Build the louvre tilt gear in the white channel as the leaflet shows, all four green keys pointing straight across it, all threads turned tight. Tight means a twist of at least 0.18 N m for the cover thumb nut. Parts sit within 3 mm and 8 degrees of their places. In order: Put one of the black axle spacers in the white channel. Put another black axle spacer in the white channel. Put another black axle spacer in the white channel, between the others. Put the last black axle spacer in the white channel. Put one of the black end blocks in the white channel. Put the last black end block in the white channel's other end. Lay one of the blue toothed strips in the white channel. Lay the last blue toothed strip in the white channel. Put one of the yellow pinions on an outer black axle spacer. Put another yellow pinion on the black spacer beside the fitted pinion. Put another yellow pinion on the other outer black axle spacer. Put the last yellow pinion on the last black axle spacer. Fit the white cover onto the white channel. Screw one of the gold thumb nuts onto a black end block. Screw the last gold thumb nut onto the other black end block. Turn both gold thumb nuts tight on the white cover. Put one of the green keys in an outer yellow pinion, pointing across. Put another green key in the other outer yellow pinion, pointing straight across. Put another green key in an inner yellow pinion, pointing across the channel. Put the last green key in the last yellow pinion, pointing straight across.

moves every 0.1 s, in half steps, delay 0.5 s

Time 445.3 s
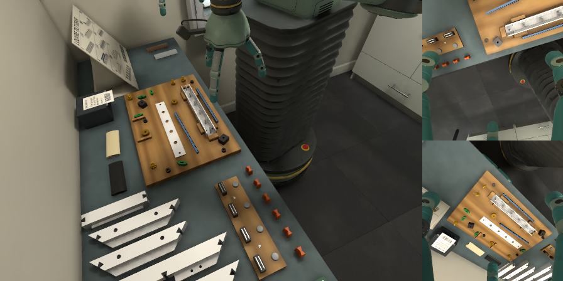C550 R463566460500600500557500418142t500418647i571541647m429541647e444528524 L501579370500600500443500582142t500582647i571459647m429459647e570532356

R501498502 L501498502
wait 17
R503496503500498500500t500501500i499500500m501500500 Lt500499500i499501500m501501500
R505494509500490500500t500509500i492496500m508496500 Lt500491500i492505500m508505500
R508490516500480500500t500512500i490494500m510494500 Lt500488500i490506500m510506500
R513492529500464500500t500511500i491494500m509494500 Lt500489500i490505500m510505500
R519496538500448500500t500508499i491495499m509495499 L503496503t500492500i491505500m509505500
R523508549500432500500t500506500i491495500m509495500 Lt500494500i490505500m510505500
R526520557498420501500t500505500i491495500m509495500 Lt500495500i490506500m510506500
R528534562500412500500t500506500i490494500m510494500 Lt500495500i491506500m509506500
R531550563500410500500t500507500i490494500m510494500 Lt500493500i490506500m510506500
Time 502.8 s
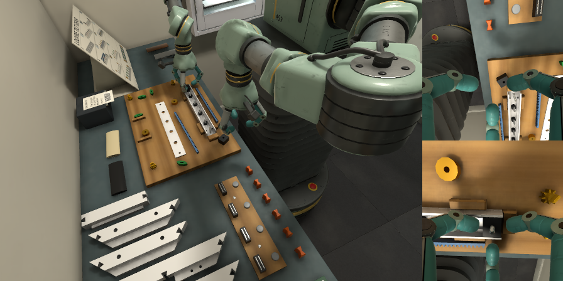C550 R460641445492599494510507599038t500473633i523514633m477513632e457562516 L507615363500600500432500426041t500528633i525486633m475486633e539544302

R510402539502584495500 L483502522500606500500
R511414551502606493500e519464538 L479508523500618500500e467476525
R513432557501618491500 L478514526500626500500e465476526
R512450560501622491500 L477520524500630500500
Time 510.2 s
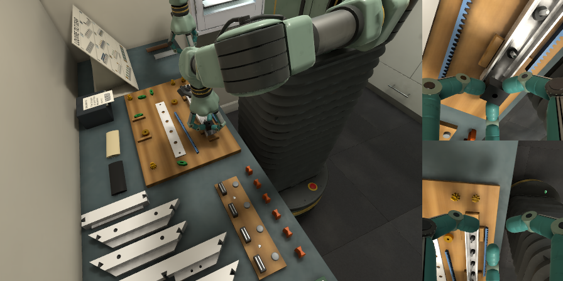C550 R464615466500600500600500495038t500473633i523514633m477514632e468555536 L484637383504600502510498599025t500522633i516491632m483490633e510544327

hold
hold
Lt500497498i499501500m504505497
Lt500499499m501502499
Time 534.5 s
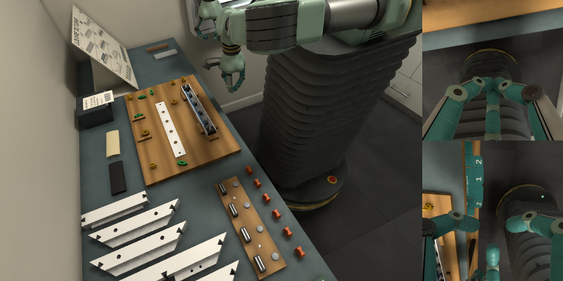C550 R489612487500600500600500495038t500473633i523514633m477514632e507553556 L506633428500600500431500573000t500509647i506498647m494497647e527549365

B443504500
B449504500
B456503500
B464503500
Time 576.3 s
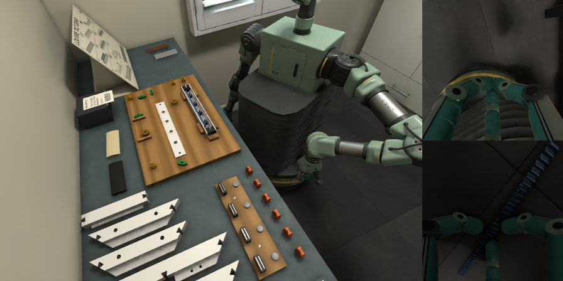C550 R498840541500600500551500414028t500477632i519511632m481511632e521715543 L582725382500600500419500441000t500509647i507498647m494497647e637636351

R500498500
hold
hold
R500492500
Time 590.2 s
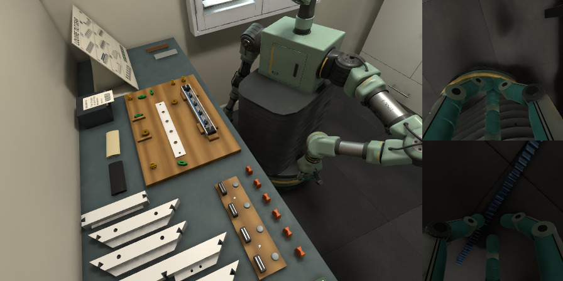C550 R499837539500600500551500414026t500479646i518511647m482511647e525713549 L582725382500600500419500441000t500509647i507497646m494497647e637635351

R503504497
R502506499
R500506500
hold
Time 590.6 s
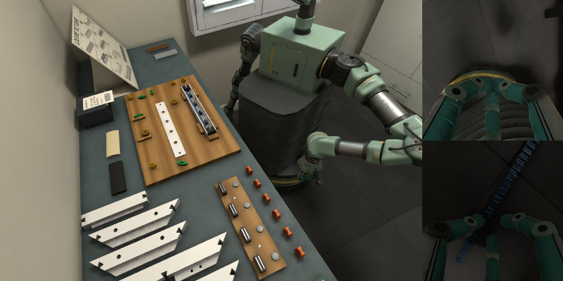C550 R499835539500600500551500414026t500479646i518511647m482511647e527713550 L582725382500600500419500441000t500509647i507497646m494497647e637635351

R497502503
R496500506
hold
R498500505
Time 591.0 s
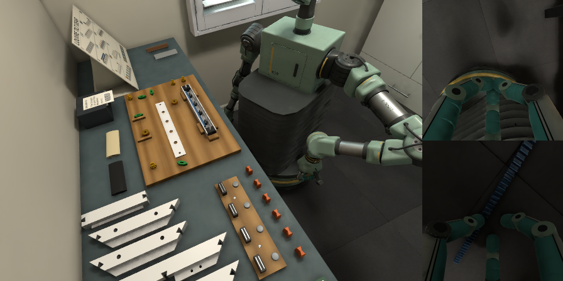C550 R500836539500600500551500414026t500479646i518511647m482511647e527713550 L582725382500600500419500441000t500509647i507497646m494497647e637635351

hold
hold
hold
R502496499
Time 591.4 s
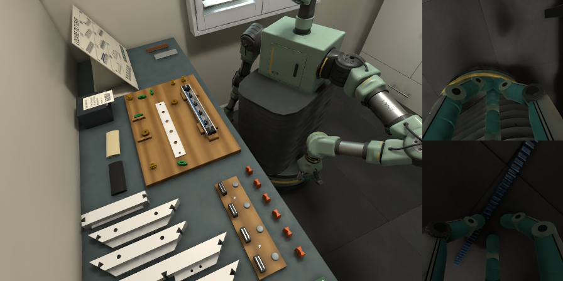C550 R499836539500600500551500414026t500479646i518511647m482511647e526713549 L582725382500600500419500441000t500509647i507497646m494497647e637635351

R501494497
R503494497
R502496495
R502500495
R501504497
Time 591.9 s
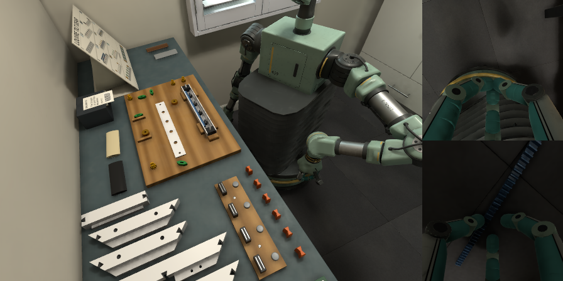C550 R499837540500600500551500414026t500479646i518511647m482511647e526713549 L582725382500600500419500441000t500509647i507497646m494497647e637635351

R499506498 Lm504503497
R500506500
hold
R501504502
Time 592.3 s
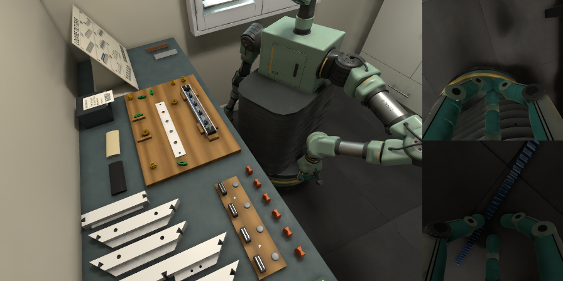C550 R499836539500600500551500414026t500479646i518511647m482511647e526713550 L582725382500600500419500441000t500509647i507497646m494497647e637635351

R499504503 Li496503498
R498504505
R497504508t500499501
R497504508
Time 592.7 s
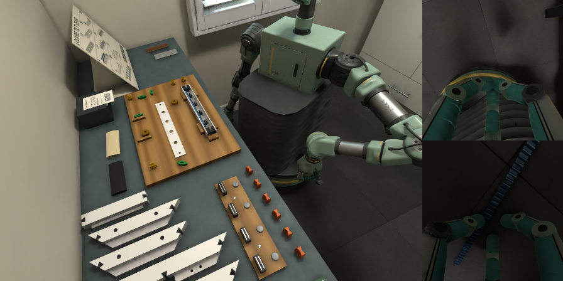C550 R499837539500600500551500414026t500479646i518511647m482511647e526714548 L582725382500600500419500441000t500509647i507497646m494497647e637635351

R493500509
R492500514
hold
R495500508i500497500
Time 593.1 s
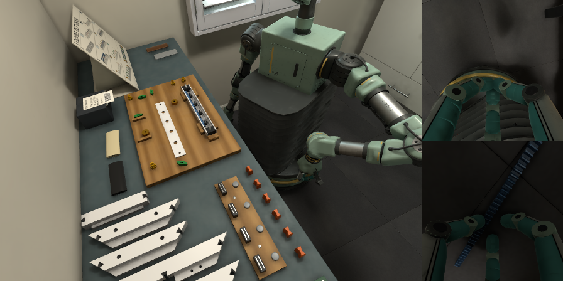C550 R499837539499600500551501414026t500480646i518511647m482511647e525714548 L582726382500600500419500441000t500509647i507498647m494497647e637635351

hold
Ri500496500m500499500
Ri500497500m499499500
Ri500496500
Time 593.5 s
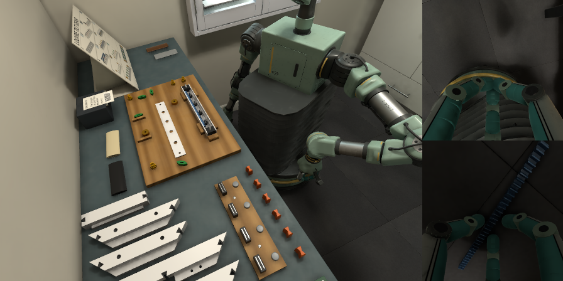C550 R499838541500600500551500414027t500479647i518513647m482511647e524714547 L582725382500600500419500441000t500509647i507498647m494497647e637635351

R501498502
R501494502
R501486502
R502480499i500501500 Lm505503497
R503478497i500502500
R503482497500502500500
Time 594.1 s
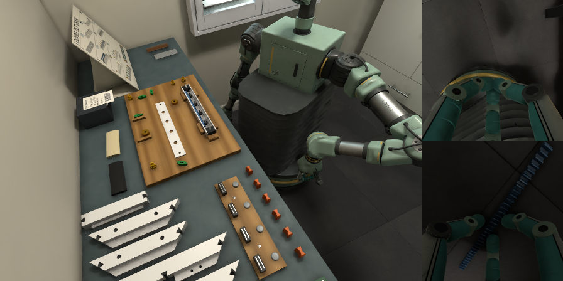C550 R498838541500600500551500414027t500479647i518512647m482511647e523714547 L582725382500600500419500441000t500509647i507498647m494497647e637635351

R502486495
Ri500501500
R501494497500502500500
hold
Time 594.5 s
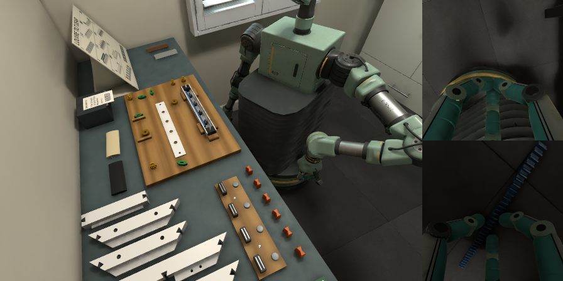C550 R498836541500600500551500414026t500479647i518508647m481510647e524713550 L582725382500600500419500441000t500509647i507498647m494497647e637635351

R500498500
hold
hold
hold
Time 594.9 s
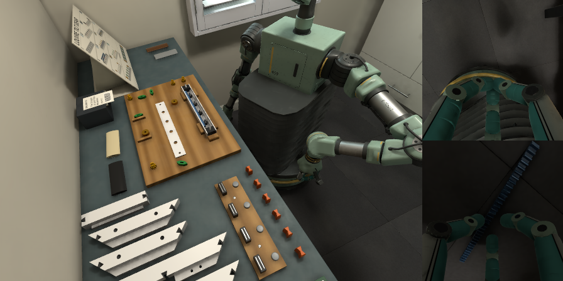C550 R498834541500600500550500413026t500479647i518510647m481510647e526712553 L582725382500600500419500441000t500509647i507498647m494497647e637635351

Rt500491503i508504503m493505503
Rt500476505i523513505m480512504
Rt500455504i535520505m462523504
Rt500453499i537521500m455526498
Rt500466495i526515497m470517497
Rt500481495i521512494m482511495
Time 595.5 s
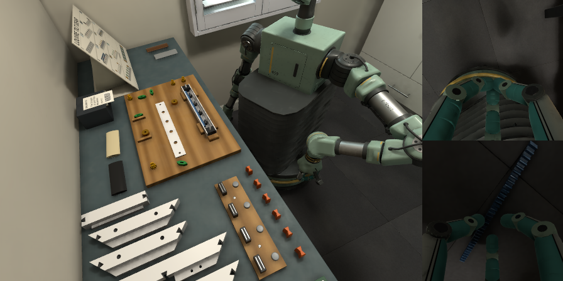C550 R499834541500600500549500413026t500479647i518511647m481510647e527712553 L582725382500600500419500441000t500509647i507498647m494497647e637635351

Rt500494498
Rt500496499i508505497
Rt500498499m498501499
Rt500504499i497499499m503498499
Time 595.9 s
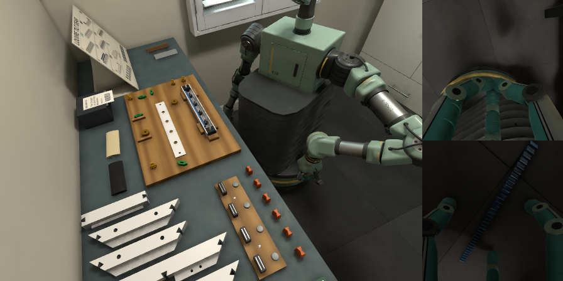C550 R499834541500600500549500413118t500431651i555531652m441534651e527712553 L582725382500600500419500441000t500509647i507498647m494497647e637635351

Rt500512499i490494499m510494499
Rt500512500i490494500
Rt500510500i490494500m509495500
Rt500506500i490494500m510494500
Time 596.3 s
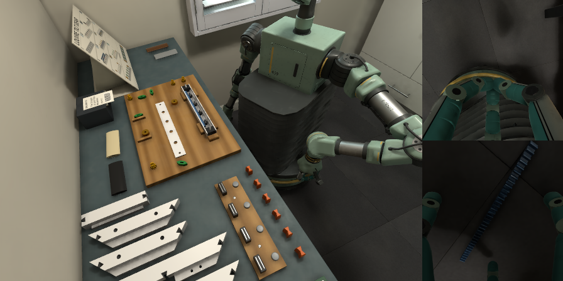C550 R498834541500600500549500413142t500419647i570540647m430541647e527712553 L582725382500600500419500441000t500509647i507498647m494497647e637635351

Rt500505500i490494500m510494500
Rt500505500i490494500m509494500
Rt500506500i490494500m510494500
Rt500507500i490494500m510494500 Lm506503497
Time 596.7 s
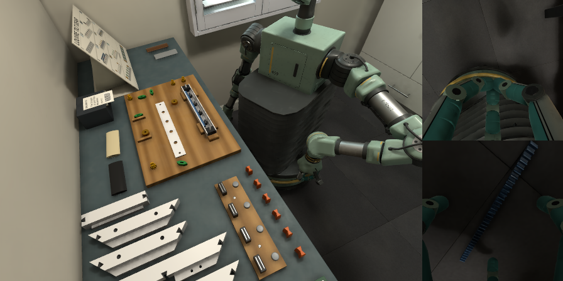C550 R499834541500600500549500413124t500430647i561535647m439535647e527712553 L582725382500600500419500441000t500509647i507498647m494497647e637635351

Rt500508500i490494499m510494500
Rt500509499i490494494m510494495
Rt500509499i490494490m510494491
Rt500509500i489494488m511494487
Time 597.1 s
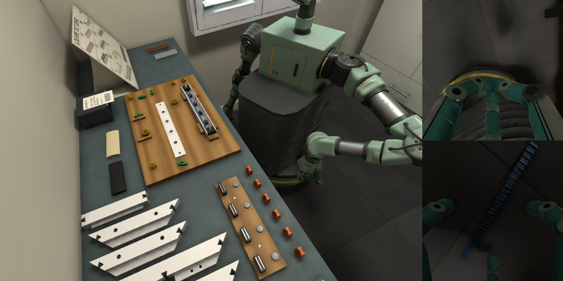C550 R499834541500600500549500413102t500437647i549528647m450529647e527712553 L582725382500600500419500441000t500509647i507498647m494497647e637635351

Rt500511495i490494491m510494490
Rt500512492i490495495m510494494
Rt500512489i493496498m508495498
Rt500513490m504498499
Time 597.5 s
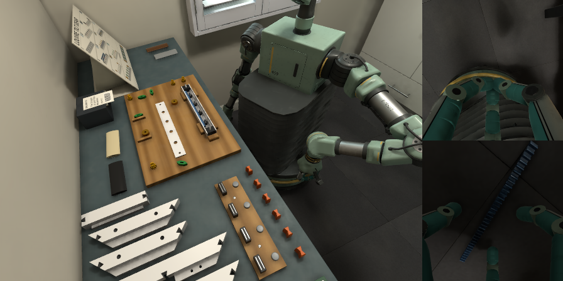C550 R499834541500600500549500413075t500447647i536520643m463521644e527712553 L582725382500600500419500441000t500509647i507498647m494497647e637635351

Rt500510494m503499500
Rt500507497
Rt500505499m501499500
Rt500495503i497498499m503498499
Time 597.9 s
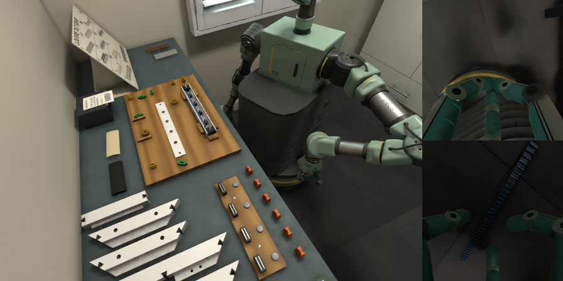C550 R499834541500600500549500413047t500462640i524514633m476514633e527712553 L582725382500600500419500441000t500509647i507498647m494497647e637635351

Rt500503499i487493493m512493493
Rt500503499i500500501m499500500
Ri503502502m497502502
hold
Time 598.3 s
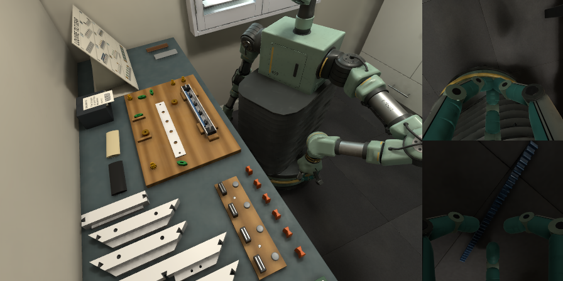C550 R499834541500600500549500413034t500474633i521512632m479512633e527712553 L582725382500600500419500441000t500509647i507498647m494497647e637635351

Rm497502501
hold
hold
hold
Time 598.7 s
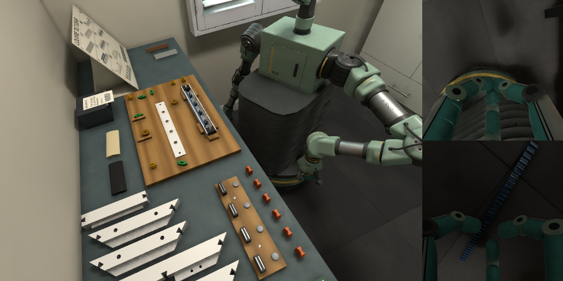C550 R499834541500600500549500413024t500476632i515509630m484509630e527712553 L582725382500600500419500441000t500509647i507498647m494497647e637635351

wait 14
Lt500495498
hold
hold
Lt500496498
hold
hold
hold
hold
hold
hold
hold
hold
hold
hold
hold
R499506503500498500500
R498514505
R497522503
R499524503
R500524500498498501500 Li496502497
R501524502
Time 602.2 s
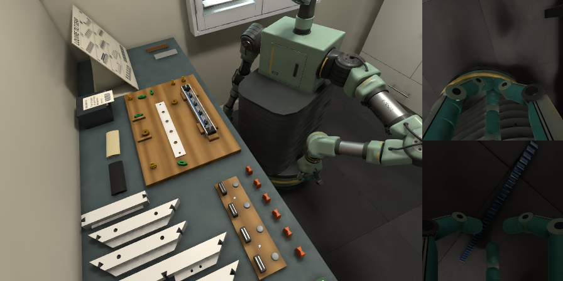C550 R499834541500600500549500413031t500477632i520512633m480512632e527712553 L582725382500600500419500441000t500508647i507498647m494497647e637635351

R500520500
R500516500500500500500
R501512502
R501508502
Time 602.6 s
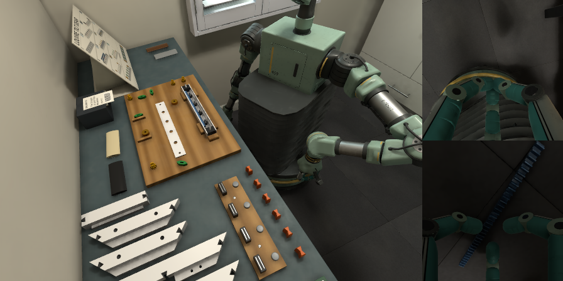C550 R498837541500600500550500413031t500477632i520512633m480512632e524713549 L582725382500600500419500441000t500508647i507498647m494497647e637635351

hold
R500502500
hold
hold
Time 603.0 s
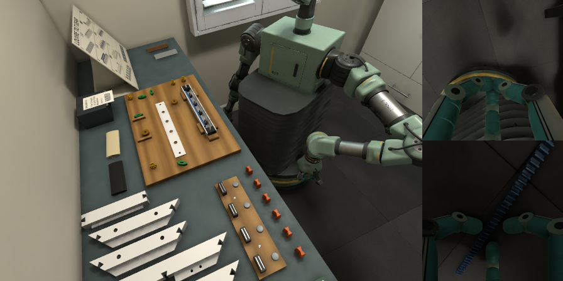C550 R498840541500600499551500414031t500477632i520512633m480512632e521715542 L582725382500600500419500441000t500508647i507497646m494496647e637635351

hold
hold
Rt500504501i497498501m503498501
Rt500505501i496498501m504498501 Lm505503497
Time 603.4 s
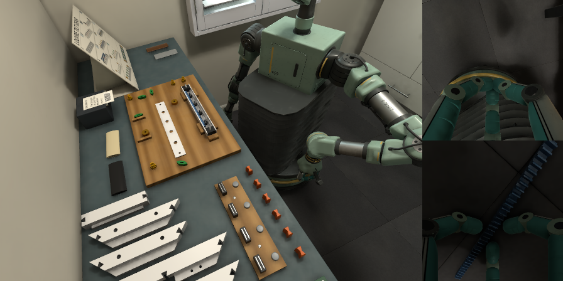C550 R498842542500600500551500414031t500477632i520512632m480512632e519716539 L582725382500600500419500441000t500508647i507497646m494496647e637635351

hold
R500502500t500504500i495497500m504497500
Rt500504500i495497500m504497500
Rm504497500
Rt500503500i496497500m504497500
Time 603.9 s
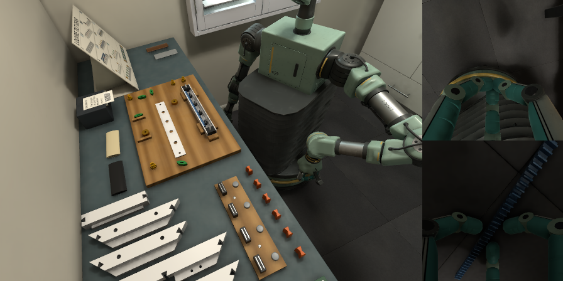C550 R498842541500600500551500414030t500478632i520512632m480512632e519716538 L582725382500600500419500441000t500508647i507497646m494496647e637635351

Rt500503500i496497500m504497500
Rt500504500i496497500m504497500
Rt500499500i496497500m504497500
Rt500500499i499499500m501499500
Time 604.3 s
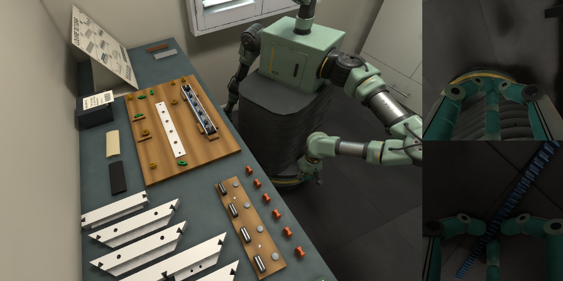C550 R498842542500600500551500414022t500482633i516510632m483510633e518716538 L582726382500600500419500441000t500508647i507497646m494496647e637635351

Rt500502499i497498498m503498498
Rt500504498
Ri496498498m503498498
Rt500503499
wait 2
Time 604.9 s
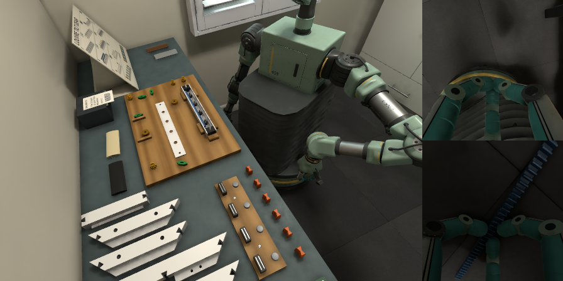C550 R498842542500600500551500414015t500484632i513507632m487507632e518716537 L582726382500600500419500441000t500508647i507497646m494496647e637635351

hold
hold
hold
Ri500497499m501497499
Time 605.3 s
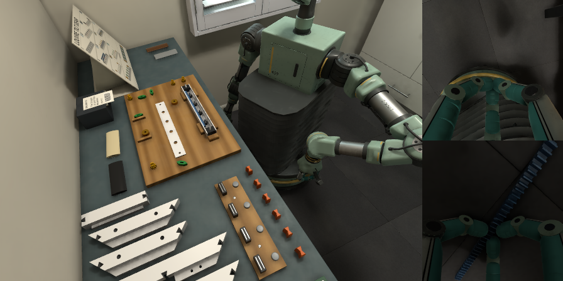C550 R498842542500600500551500414012t500485632i511507631m489507631e518716537 L582725382500600500419500441000t500508647i507497646m494496647e637635351

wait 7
R501494497
R501488497
R502480499
R502476499
R501474502t500504498i500497499m500497499
R500474500
R500480500
hold
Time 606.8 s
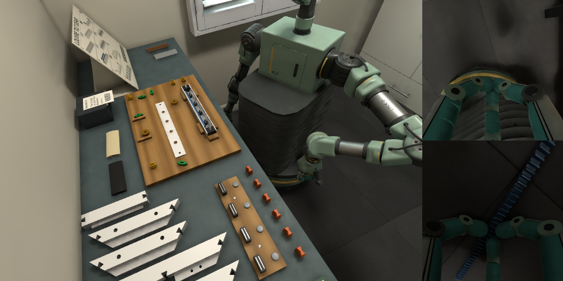C550 R498841541500600500551500414012t500484632i511507631m489507631e519716539 L582725382500600500419500441000t500508647i507497646m494496647e637635351

hold
hold
hold
hold
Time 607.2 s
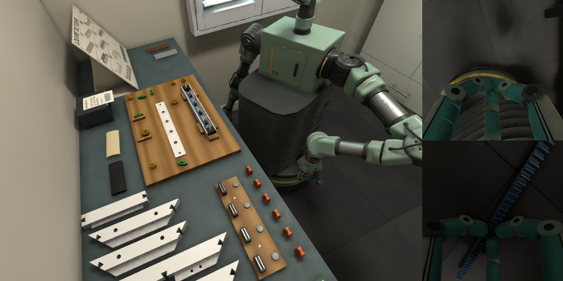C550 R498838541500600500551500414012t500484632i511506631m489507631e523714547 L582725382500600500419500441000t500508647i507497646m494496647e637635351

hold
hold
hold
hold
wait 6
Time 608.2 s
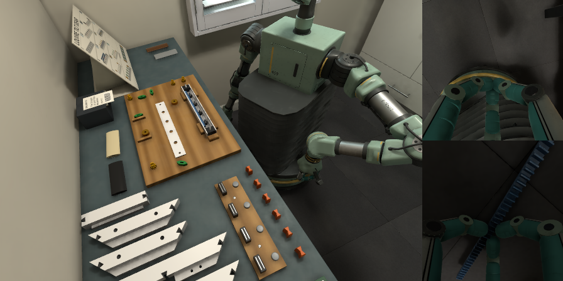C550 R498837541500600500551500414012t500484632i511506631m489507631e524713550 L582725382500600500419500441000t500508647i507497646m494496647e637635351

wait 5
R500494500 L500494500
R500486500e499488503 L500486500e500490500
R501476502e498478501 L501476502e500478500
R500466500e497466497 L501466502e500466500
R500456500e499458496 L501456502e498456501
R500446500e501450502 L500446500e500448500
R500436500e506442511 L500436500e502442499
R500430500e509438518 L500428500e503438501
R500432500e505440513 L501432502e503440501
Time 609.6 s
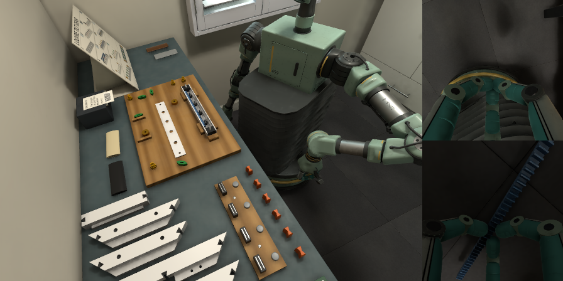C550 R498834541500600500551500414012t500484632i511506631m489507631e524711550 L582723382500600500419500441000t500508647i507497646m494496647e637634351

R500438500e501442504 L501438502e500442500
R500442500e499442498 L501442502e500442500
R502442499e499442498 L501442502e500442500
R502440499e500442500 L501440502e500442500
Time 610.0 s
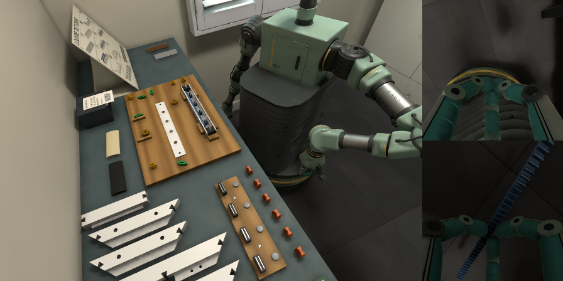C550 R498826541500600500551500414012t500484632i511506631m489507631e524704551 L582715382500600500419500441000t500508647i507497646m494496647e637627351

R500438500e501440502 L501438502e500440500
R500440500e499442498 L501440502e500442500
R500440500e500442500 L500438500e500440500
R500442500t500504497i501498500m499497500e499444498 L500440500e500442500
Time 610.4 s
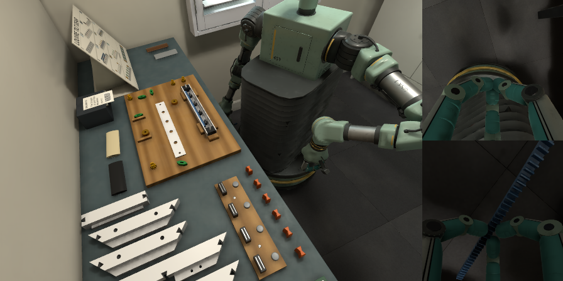C550 R498817542500600500551500414012t500484632i511506631m489507631e525694553 L582706382500600500419500441000t500508647i507497646m494496647e637617351

R500442500e499444498 L500442500e500444500
R501440502e500442500 L503442501e500442500
R500442500e499442496 L503442501e498442501
R500440500e499442498 L501440502e500440500
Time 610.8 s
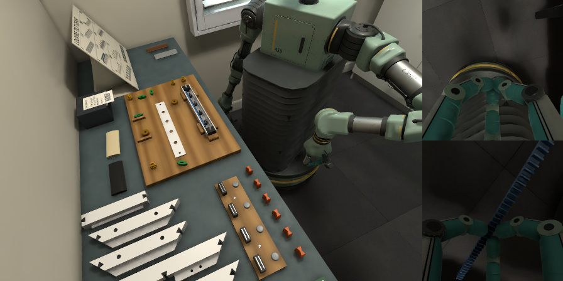C550 R498806541500600500551500414012t500484632i511506631m489507631e525685553 L582695382500600500419500441000t500508647i507497646m494496647e637608351

R500440500e500442500 L501438502e500442500
R500442500e499444498 L501440502e498444501
R501442502e500444500 L501442502e498444501
R501442502e500444500 L501442502e498444501
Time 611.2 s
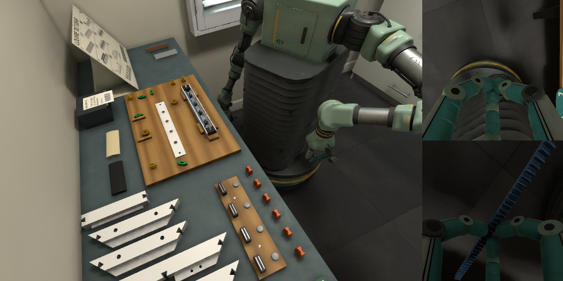C550 R498797541500600500551500414012t500485632i512507632m489507632e525676553 L582686382500600500419500441000t500508647i507497646m494496647e637599351

R500442500e500444500 L501442502t500497498e497444499
R500444500e499444498 L501442502e498444501
R500446500e497446497 L501444502e498446501
R500446500e497446497 L500444500m505503498e500446500
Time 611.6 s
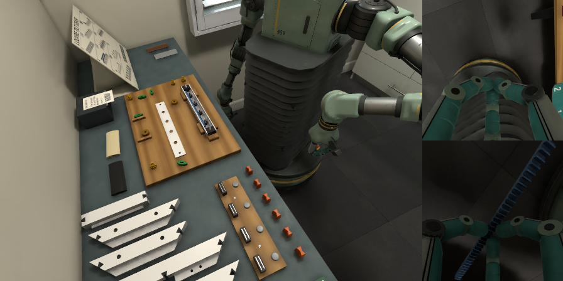C550 R498788541500600500551500414012t500485632i512507632m489507632e525666553 L582677382500600500419500441000t500508647i507497646m494496647e637589351

R500446500e499446496 L500446500e498446501
R500444500e499446498 L500444500e498446501
R500442500e500444500 L501442502e500444500
R500444500e499444496 L501444502e498444501
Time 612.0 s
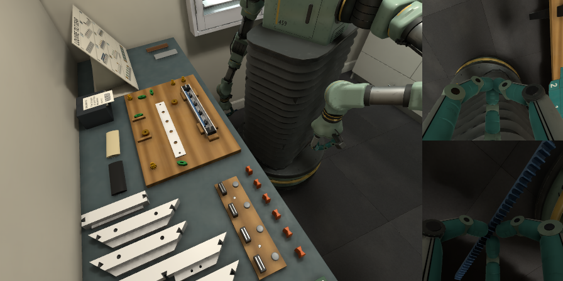C550 R498779541500600500551500414012t500485632i512507632m489507632e525657553 L582668382500600500419500441000t500508646i507497646m494497647e637580351

R501450502e494448489 L501448502e497446499
R501458502e491454482 L501458502e496454500
R500470500e494466483 L501468502e496466500
R500480500e496480491 Le497480499
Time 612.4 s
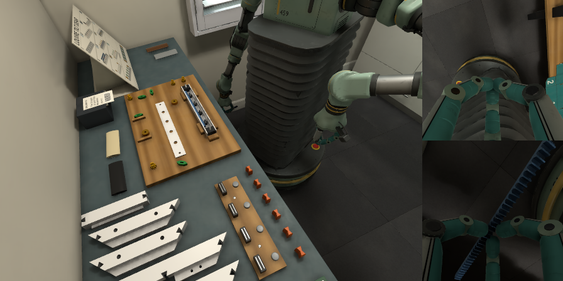C550 R498771541500600500551500414012t500485632i512507632m489507632e525649552 L582660382500600500419500441000t500509646i507497646m494497647e637572351

hold
Lt500496499
hold
hold
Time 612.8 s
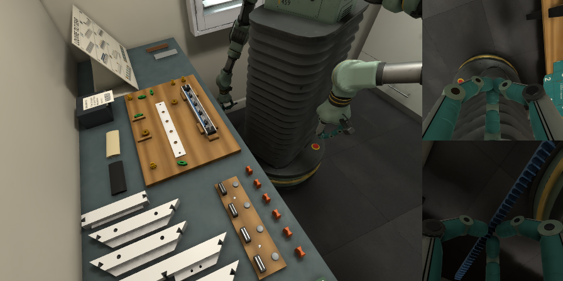C550 R498763541500600500551500414012t500485632i512507632m489507632e524640551 L582652382500600500419500441000t500509646i507497646m494497647e637563351

Lt500496498
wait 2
Ri499497499m500497498 B500505502
B501516506
B503532511
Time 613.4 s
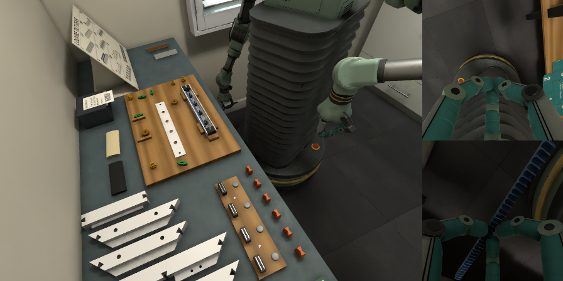C550 R498762541500600500551500414012t500485632i512507632m489507632e524638550 L582651382500600500419500441000t500508647i507497646m494496647e637561351

B504545515
B504554518
B504556518
B504552517
R499500503 B503543514
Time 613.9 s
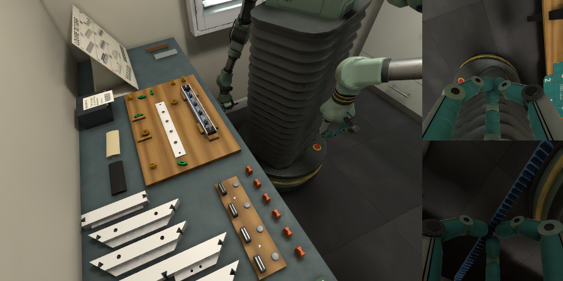C550 R499762539500600499551499414012t500485632i511507632m489507631e525638548 L584650381500600500420500440000t500508647i507497646m494496647e639561349

B502529510
B501513505
hold
L496494506
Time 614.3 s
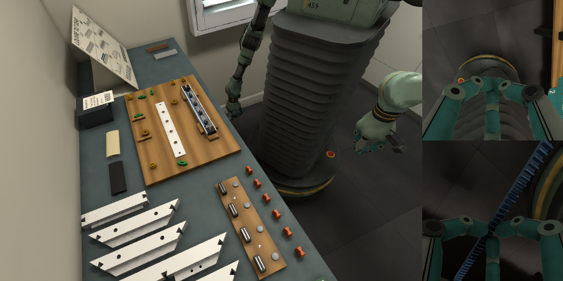C550 R513761516500600500556500417012t500485632i511507632m489507631e536638529 L607651361499600500423500436000t500508647i507497646m494496647e661561336

hold
hold
hold
hold
